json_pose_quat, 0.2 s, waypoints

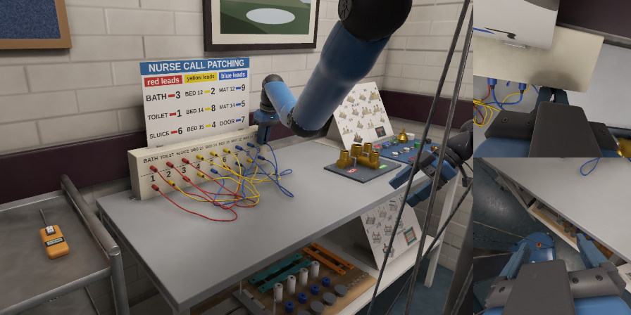R 284 34 882, -6 68 -73, 100 9 0, 94. L 654 436 893, 15 16 -98, 72 -69 0, 13. Base. Camera -560 358 1269, 93 14 -35, 15 -99 0
{"right": {"position": [0.284, 0.034, 0.882], "rotation": [0.271, -0.627, -0.688, -0.247], "gripper": 0.094}, "left": {"position": [0.654, 0.436, 0.893], "rotation": [0.044, -0.915, -0.389, -0.101], "gripper": 0.013}, "base": [0.000, 0.000, 0.000]}

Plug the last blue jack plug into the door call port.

{"right": {"position": [0.285, 0.034, 0.882]}, "left": {"position": [0.655, 0.435, 0.893], "rotation": [0.045, -0.915, -0.388, -0.105], "gripper": 0.027}}
